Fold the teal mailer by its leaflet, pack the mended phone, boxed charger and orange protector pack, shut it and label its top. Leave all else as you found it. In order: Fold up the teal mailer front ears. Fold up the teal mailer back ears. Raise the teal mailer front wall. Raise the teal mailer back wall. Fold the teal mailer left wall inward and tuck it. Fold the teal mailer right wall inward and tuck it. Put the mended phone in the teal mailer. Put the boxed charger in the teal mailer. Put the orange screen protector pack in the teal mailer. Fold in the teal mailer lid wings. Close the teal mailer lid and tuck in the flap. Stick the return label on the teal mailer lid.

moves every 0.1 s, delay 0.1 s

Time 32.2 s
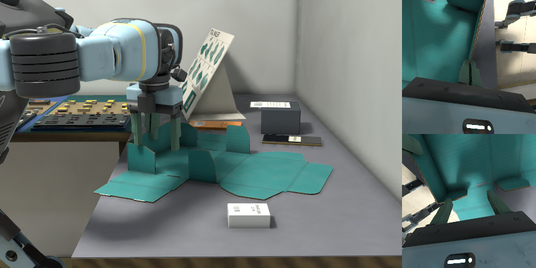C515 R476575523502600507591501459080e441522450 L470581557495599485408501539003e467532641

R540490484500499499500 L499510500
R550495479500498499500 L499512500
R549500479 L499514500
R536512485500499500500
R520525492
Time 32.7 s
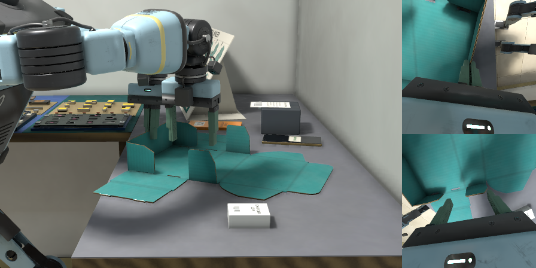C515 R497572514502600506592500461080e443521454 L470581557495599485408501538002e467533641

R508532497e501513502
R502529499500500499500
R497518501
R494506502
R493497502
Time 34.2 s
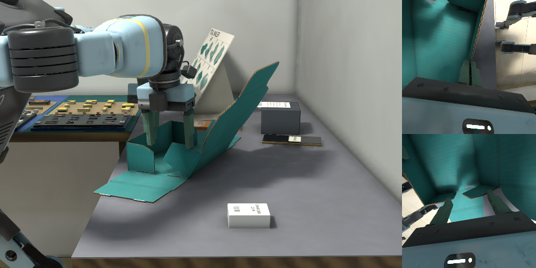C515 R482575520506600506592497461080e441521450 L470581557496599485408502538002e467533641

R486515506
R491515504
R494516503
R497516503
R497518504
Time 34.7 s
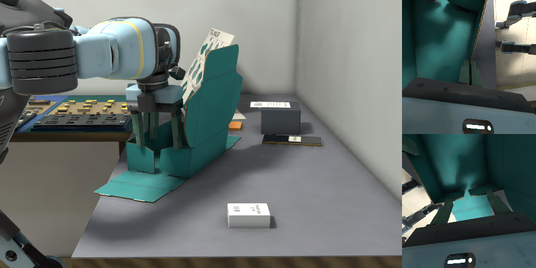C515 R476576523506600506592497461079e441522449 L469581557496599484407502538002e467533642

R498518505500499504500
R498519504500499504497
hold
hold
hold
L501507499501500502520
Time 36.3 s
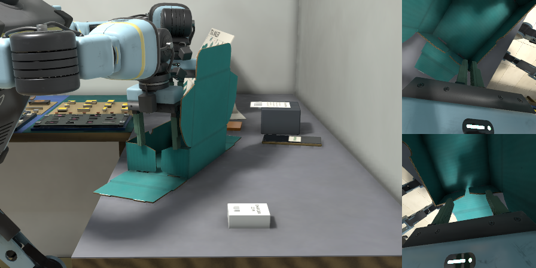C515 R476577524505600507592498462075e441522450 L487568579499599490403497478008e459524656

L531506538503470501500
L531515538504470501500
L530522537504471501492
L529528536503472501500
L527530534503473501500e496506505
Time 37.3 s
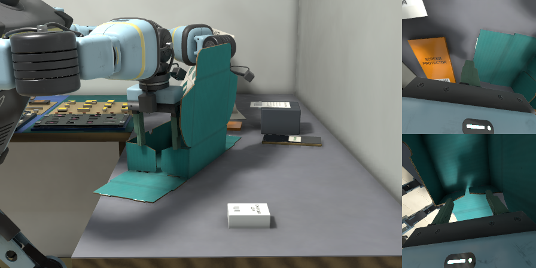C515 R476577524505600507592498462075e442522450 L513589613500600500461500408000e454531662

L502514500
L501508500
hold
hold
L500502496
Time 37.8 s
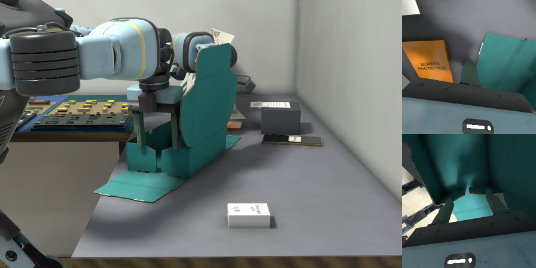C515 R476577524505600507592498462075e442522450 L513593614500600500462500408000e454533662

L498502493
L498502491
L498502493
L499500494
L499497494
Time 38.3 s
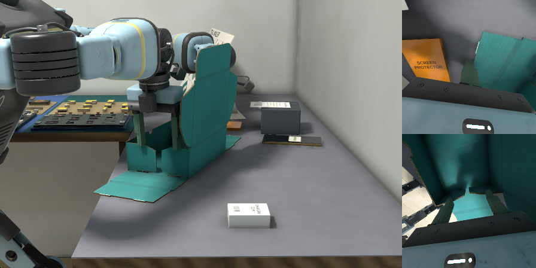C515 R476577524505600507592498462075e442522450 L512593612501600501462501407000e455533661

L499492494
L499488494
L498487493495500503500
L498488492491500504500e499493502
L498490491487501506500e498497503
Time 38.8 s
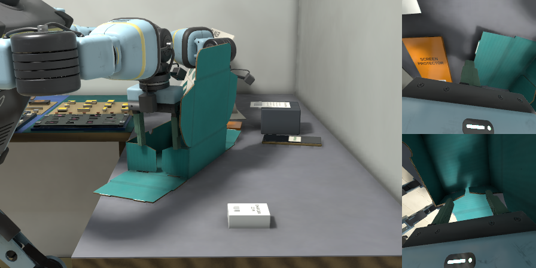C515 R476577524505600507592498462075e442522450 L512588611499600497463497407000e455531661

L497492489483501508500e495502505
L496496487482501508500
L494498484482500508500
L493499481481500509500
L492499478481501509500
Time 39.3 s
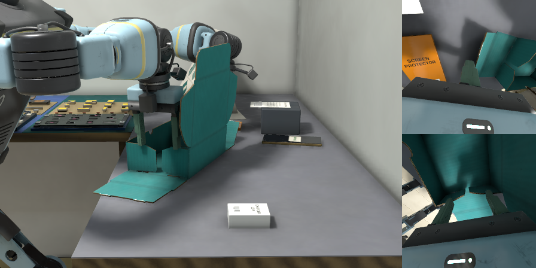C515 R476577524505600507592498462075e441522450 L510584606486593466465463414000e452533664

L495492481482499505500
L496487482482497501512
L498484483485495497500
L499482482489493494524
L499482478493492491500
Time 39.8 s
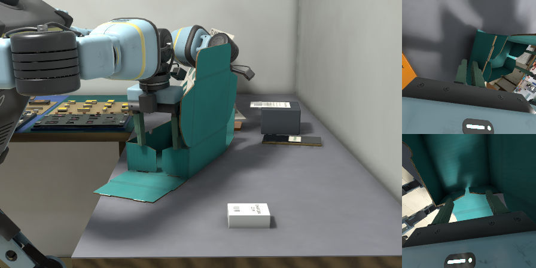C515 R476577524505600507592499462075e441522450 L508577598488580442469441425019e449535667

L498483476495491490513
L497487474496491489500e491492509
L496493472497491489513e493493507
L496498473499492489500e496499503
L496502474500493489500e499500501
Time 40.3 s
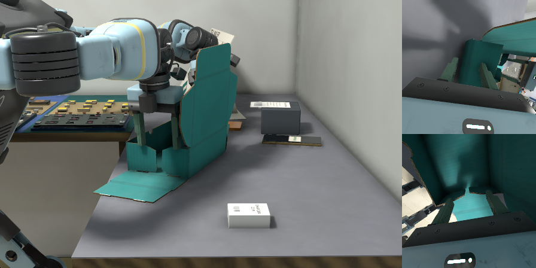C515 R476577524505600507592499462075e442522450 L505570584513576436469442425050e444532672

L494506471502494489500e504501497
L492509469504494488510
L495511475507494487500
L498513483508496487505
L500514490510498490500
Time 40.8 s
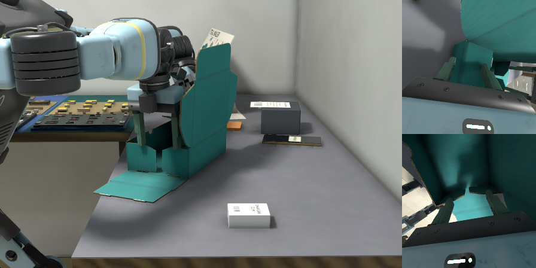C515 R476577524505600507592499462075e442522450 L502573571537575445466455417064e446533669

L500516494513499493497
L501516497514500494500
L502516500515500495496
L502516501515500495500
L503515502515500494491
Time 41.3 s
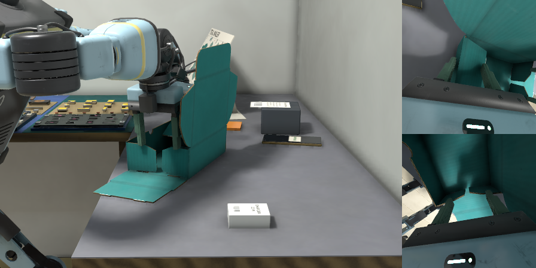C515 R476577524505600507592499462075e442522450 L501581568548580464462481409058e453535663

L504512505515499494500e512498485
L504511505515500495490
L507508510516500494500
L507507512515500495490
L506505510509499497493
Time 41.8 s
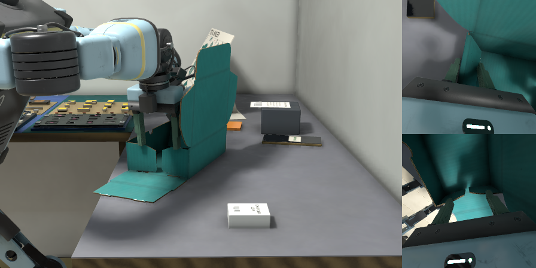C515 R476577524505600507592498462075e442522450 L503585572557581487462512408033e459535655

L504504506504499499500
L504505505502499500467
hold
hold
hold
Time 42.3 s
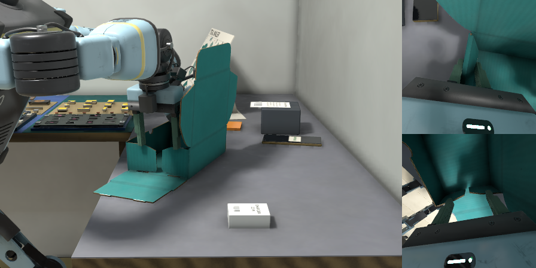C515 R476577524505600507592498462075e442522450 L503585573558580486461513409022e459535655

hold
hold
hold
hold
L501510499508498498497
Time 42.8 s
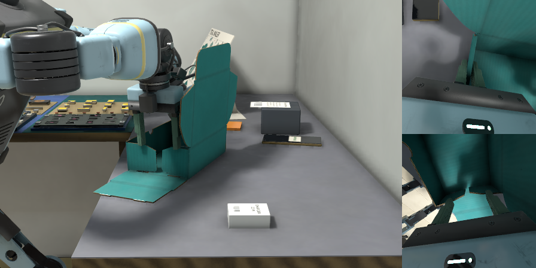C515 R476577524504600507592499462075e442522450 L504585574557581485461511408011e458535657

L501514499
L501518499
L501522499506499499509
L501524499
L501526498502500501509
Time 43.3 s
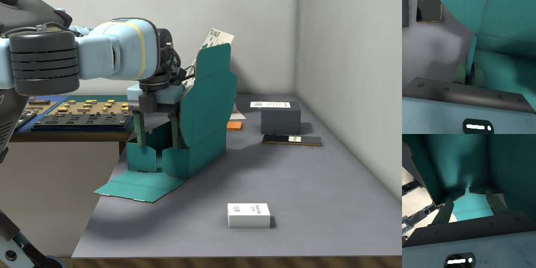C515 R476577524505600508592498462075e442522450 L504585574559580490462517409015e459535655

hold
L500526498500500502509
hold
L501526499500500502509
L501525499500500502510
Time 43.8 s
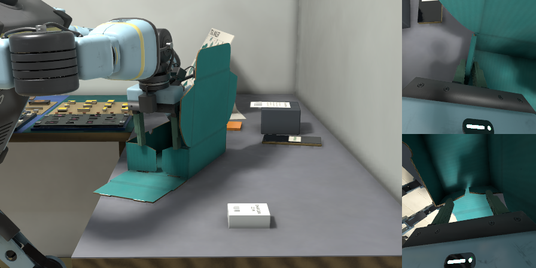C515 R476577524505600508592498462075e442522450 L504586575560580492463518409018e460536654

L501514497499500501506
L503493498499499499505
L503491498
L503493499500500500500
L502496500
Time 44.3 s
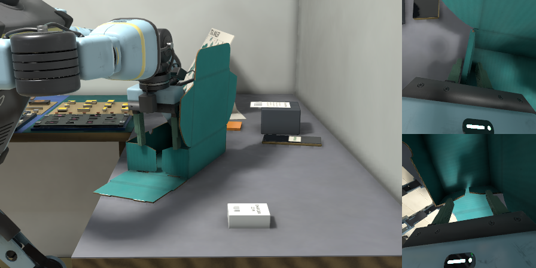C515 R476577524505600508592499462075e441522450 L504587574559581491463517409032e460537654

L501498500500500500468
L501499500
hold
L500500498
hold
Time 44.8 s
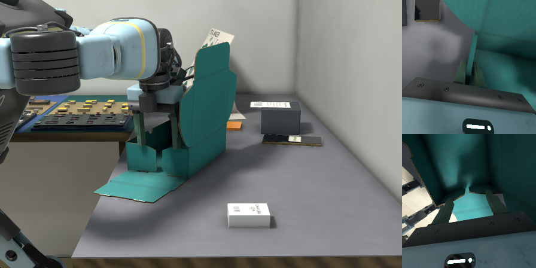C515 R476577524504600507592499462075e442522450 L504585574557581488461514409013e459536655

hold
hold
hold
L501510500506498497509e507500489
L501515500
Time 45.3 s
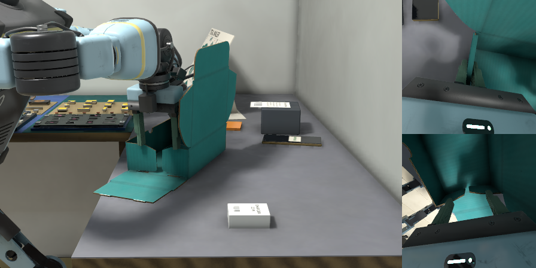C515 R476577524504600507592499462075e441522450 L504585574556581485460511409011e458535656

L501517500507498497500
L501517499504499499509
L500519499
L500520498503499501509
hold
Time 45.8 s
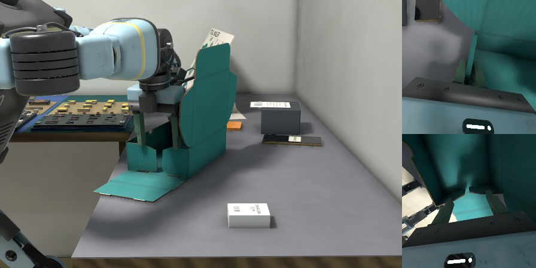C515 R476577525505600508592499462075e442522450 L504587574559580490462516409017e459535655

L500518498501500501509
L500517498
hold
R497515498499500502503 L500512497502499501490
R496503496499501502500
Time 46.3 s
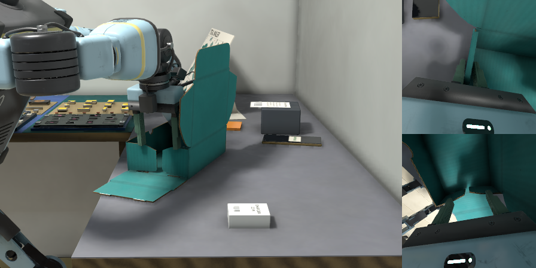C515 R476577525505600508592499462075e442522450 L504588575559580490462516409018e459536655

R493491492499504503485
R491486484499515502500 L500511499505498498493
R493488475499527501466e489489480 L500511499506499498493
R492494470499532502500e487490478 L500511498507499498493
R492497470500533502478
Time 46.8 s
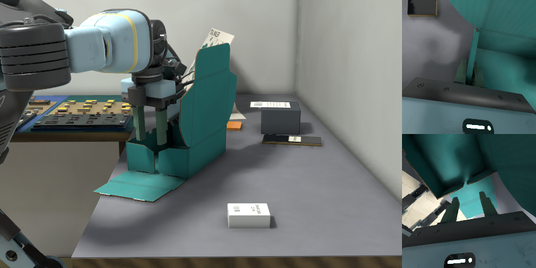C515 R472572517504600505578500437043e439519445 L504588574557581485461511409013e458536657

R492499470500533502500
R492501470499533502485
R491505471499533502500
R490511472499533502495
R488519472499533502500e484505481
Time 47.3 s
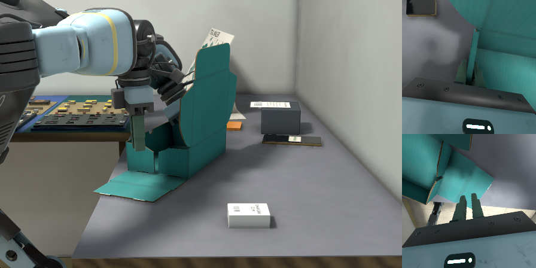C515 R467573500502600502521501402006e429519430 L504588574556581484460510409012e457536657

R487524472499533501493e482507480
R486528473500533501500e481511480
R486531475500531502500
R490530482500522502500
R495526490499512501500
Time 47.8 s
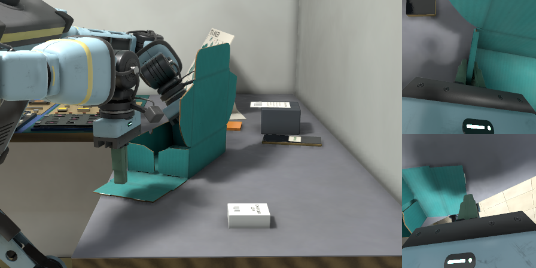C515 R460586488500600500469500405000e421523422 L504588574556581484460510409012e457536657

R499520495499505500500
R500515498
R501509498
R501504499
hold
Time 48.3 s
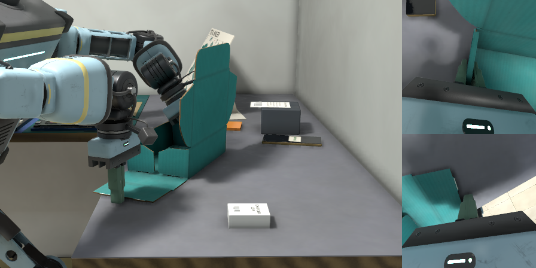C515 R459593486500600500462500407000e419528420 L504588574556581484460510409012e457536657

hold
R503503502
R504503506
R505503508
R505502507
R504500505
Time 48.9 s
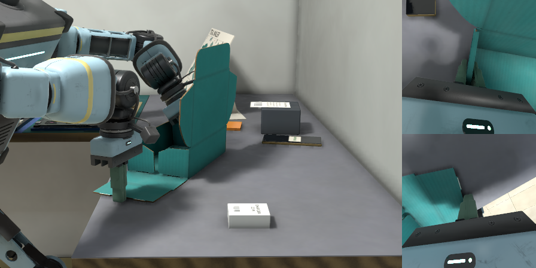C515 R460593488500600499462499407000e421528422 L504588574556581484460510409012e457536657

R502497502
R502492503
R503489503502500499500
R503487504505500498500
R504487505509499496500e490494491
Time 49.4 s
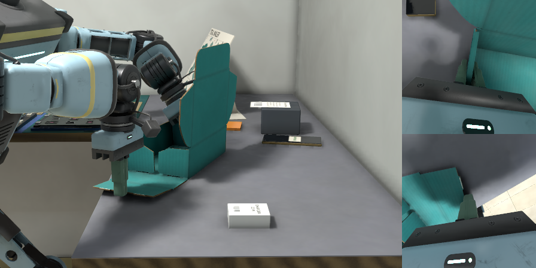C515 R460590489500600500462500408000e422527423 L504588574556581484460510409012e457536657

R504489506513499494500
R505491508517500493500
R506494510518500493500
R506496512518499492500
R508497515519499492500
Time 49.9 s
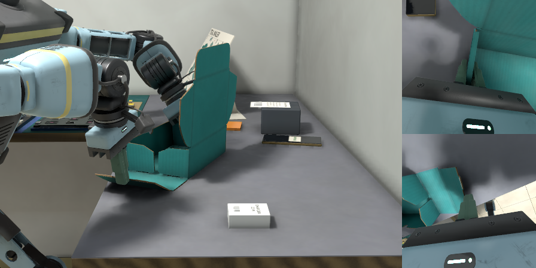C515 R461585492510596525463527411000e413528416 L504588574556581484460510409012e457536657

R509497519519500492500
R510492516516502490500
R510487514513503488512
R511484513508505488500
R512482513503507488524
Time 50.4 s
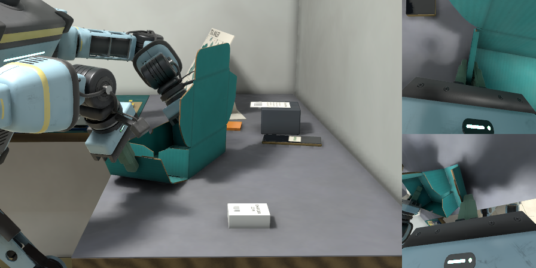C515 R466580500527582549469556424005e405533411 L504588574556581484460509409012e457536657

R514482515499508488500
R516483518496508489513e521492511
R517487521495508490500
R517493522494509490513
R516499521493508492500
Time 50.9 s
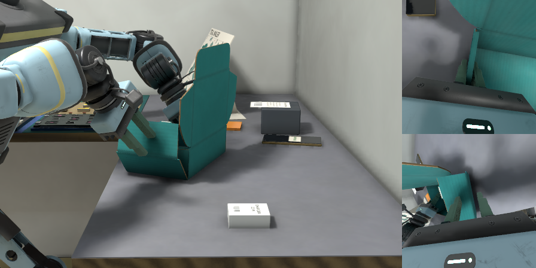C515 R473571511553576539470559425049e416531418 L504588574556581484460509409012e457536657

R516503521491507493500
R517506524489507494500
R517509527488506494510e539497545
R514512520486505496500
R510513512485504498506
